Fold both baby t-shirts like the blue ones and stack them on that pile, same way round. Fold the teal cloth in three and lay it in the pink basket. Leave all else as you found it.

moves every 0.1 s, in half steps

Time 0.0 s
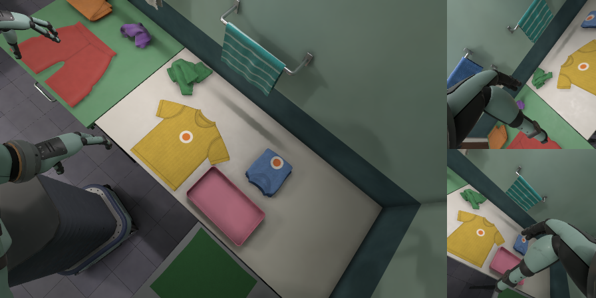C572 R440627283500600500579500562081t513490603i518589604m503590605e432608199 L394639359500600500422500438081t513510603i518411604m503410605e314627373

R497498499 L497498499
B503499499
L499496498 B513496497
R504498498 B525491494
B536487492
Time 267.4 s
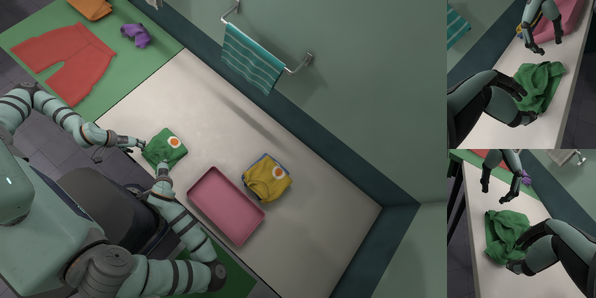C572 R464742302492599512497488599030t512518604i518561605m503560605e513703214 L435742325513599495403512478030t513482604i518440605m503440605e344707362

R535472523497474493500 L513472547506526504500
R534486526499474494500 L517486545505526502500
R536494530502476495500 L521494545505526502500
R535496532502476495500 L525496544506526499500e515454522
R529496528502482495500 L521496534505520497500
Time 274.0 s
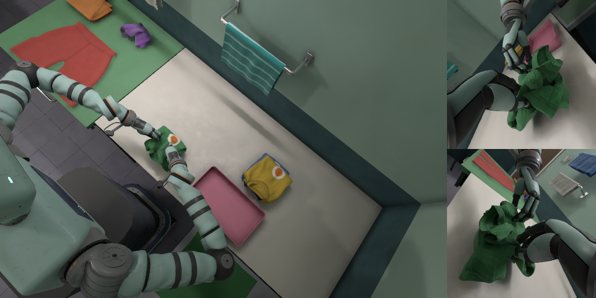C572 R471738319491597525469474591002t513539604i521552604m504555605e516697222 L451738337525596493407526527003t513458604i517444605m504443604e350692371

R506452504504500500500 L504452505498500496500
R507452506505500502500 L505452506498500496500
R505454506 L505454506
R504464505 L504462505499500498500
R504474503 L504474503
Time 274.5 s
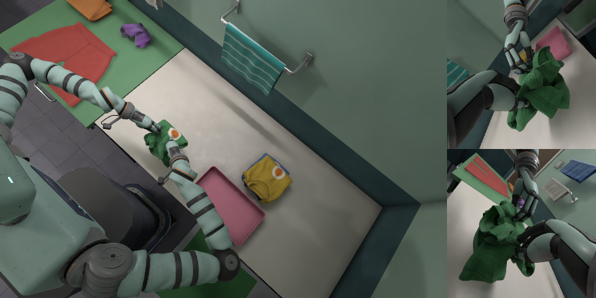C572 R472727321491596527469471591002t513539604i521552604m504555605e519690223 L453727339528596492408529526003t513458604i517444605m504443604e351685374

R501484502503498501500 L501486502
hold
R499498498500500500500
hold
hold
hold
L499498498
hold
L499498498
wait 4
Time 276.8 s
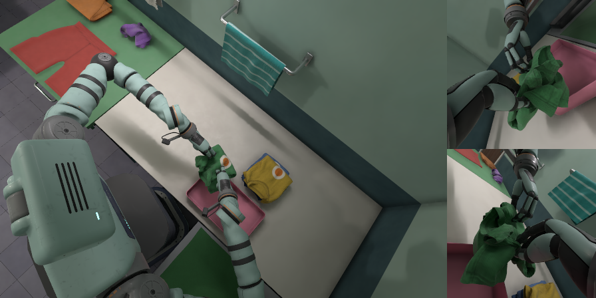C572 R519727293498596529494470595002t512539604i521552604m504555605e537689186 L505727317524596485419529550003t513458604i517443605m504444604e416684378

hold
hold
hold
hold
hold
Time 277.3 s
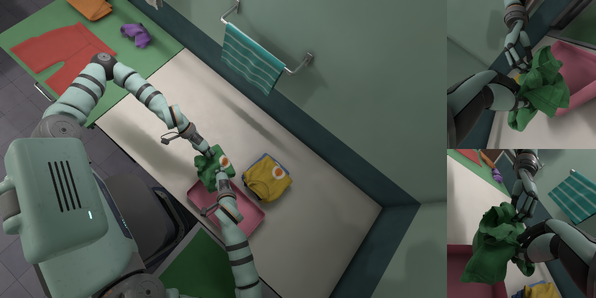C572 R518726293498596529495471596002t512539604i521552604m504555605e537689186 L504727316525596484419529551003t513458604i517443605m504444604e416684378

hold
hold
hold
hold
hold
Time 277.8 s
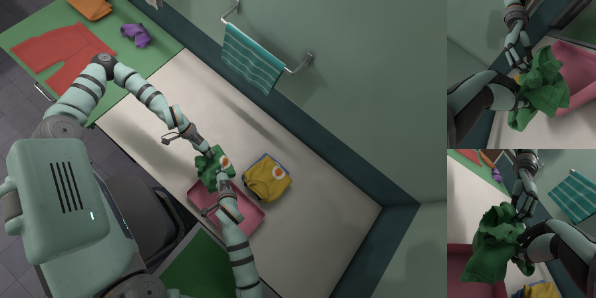C572 R519726293498596529495471595002t512539604i521552604m504555605e537689186 L505727316525596485419529551003t513458604i517443605m504444604e416684378

hold
hold
hold
R509492491500498500500 L508492489502498499500
R523486483501494497500 L519486480502494499500
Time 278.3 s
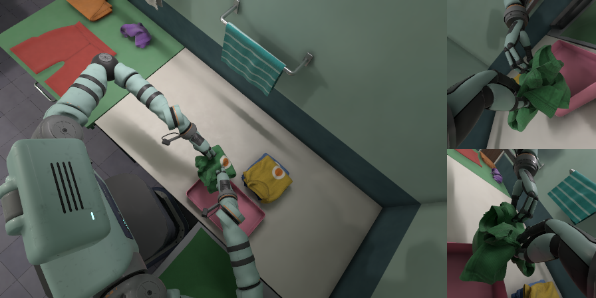C572 R520726292498596529494471595002t512539604i521552604m504555605e537687185 L506726315525596485419529551003t513458604i517443605m504444604e418684377

R535482477501492497500 L531482472502490499500
R545482470499492498500 L540478468501488497500
R550480470500490496500 L544478466503488496500
R552480474500490496500 L544480466504488498500
R553484477501490497500 L545484470504488498500
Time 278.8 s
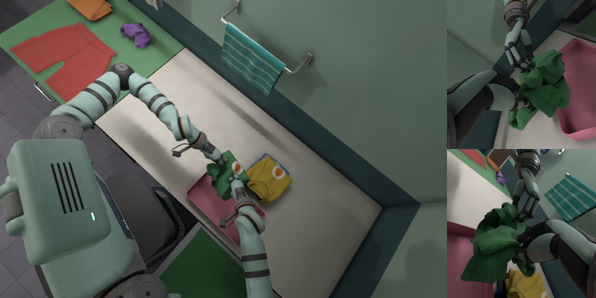C572 R531722286499596529486471595002t512539604i521552604m504555605e538674179 L516722308527596489415529543003t513458604i517443605m504444604e431689372

R554488479501490497500 L546488472503488496500
R554492479501490497500 L546490472503488496500
R555494481500490496500 L547492473504488498500t505467479
R557496484500490496500 L546496476502488499500
R557498489501490497500 L548498480501488497500
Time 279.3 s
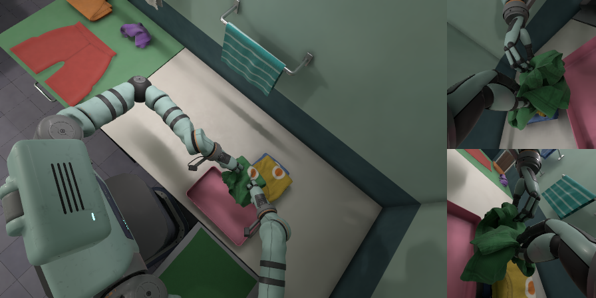C572 R549720280498595530476471592002t512539604i521552604m504555605e537675177 L531720300529596496410529533003t513458604i517443605m504444604e445692362

R557500493501490497500 L548500484503488496500
R557502495501492497500 L549502490504490498500
R556504498501492497500 L549504492502490499500
R554504501500492496500 L548504493502490499500
R544504504 L536504496t505466478i499524490m500511496
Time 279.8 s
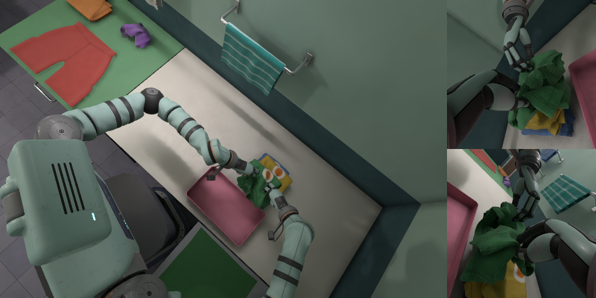C572 R566722279497595531467470590002t513539604i521552604m504555605e538681184 L546722297529596501407528524003t513458604i517443605m504443604e456693352

R528502502499498498500 L522504499501496497500
R512498501499498498500 L509500500
L500496500
hold
hold
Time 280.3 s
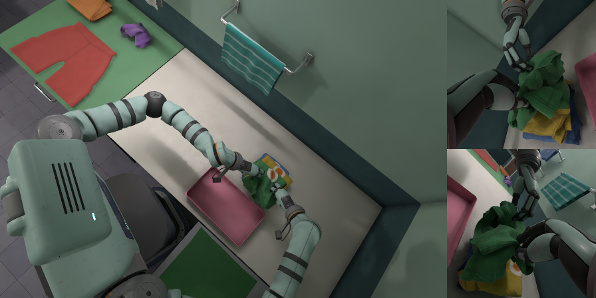C572 R570722279498595530465471589002t513539604i521552604m504555605e539682187 L549723297530595501407529523003t512458604i516443605m504443604e458693350

hold
hold
L496496502
hold
L496496502
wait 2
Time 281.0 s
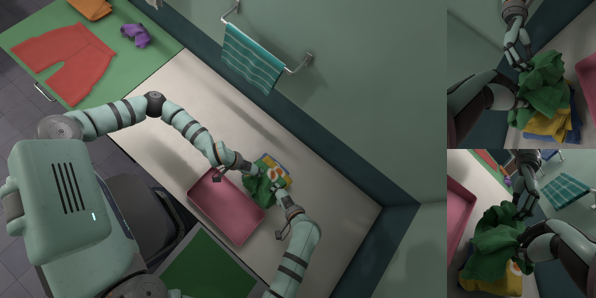C572 R570723279498595530466471589002t513539604i521552604m504555605e539682187 L549723297530595502407529523003t512458604i516443605m504443604e458693350

R502504504 L503502505
R505510506 L506510508
R509516509500502500500 L511518510500502500500
R510522513 L516522515
R513524514 L515522517
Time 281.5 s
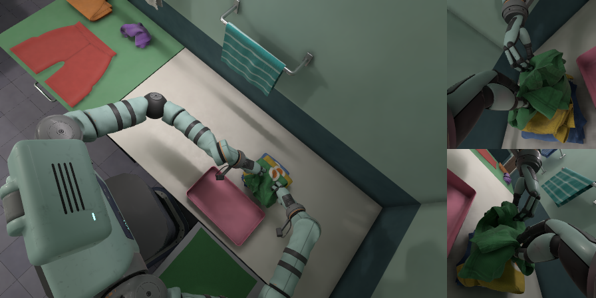C572 R573728281498595530466471589002t513539604i521552604m504555605e539685191 L553728300530595501407529524003t512458604i516443605m504443604e458694349

R513524514500502500500 L514524516
R514524516 L514524516499502498500
R514522516 L514524516
R511522515498500501500 L512524516498500501500
R511524515 L512524516
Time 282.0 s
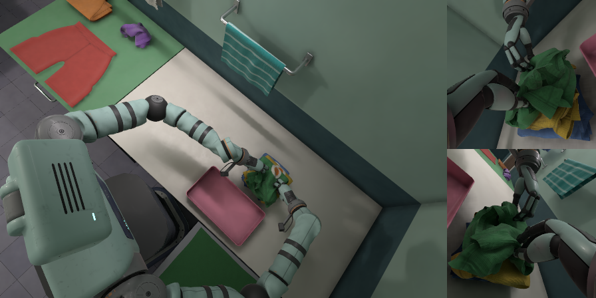C572 R577735285496595530467471590002t513539604i521552604m504555605e539689199 L557735304530595500407529524002t512458604i516443605m504443604e458696347

R509526515498498501500 L509526515497500499500
R509526514 L509526514496502500500
R505520511500500500500 L505520511
R502512508500500500500 L503512507
R499504503 L500506504
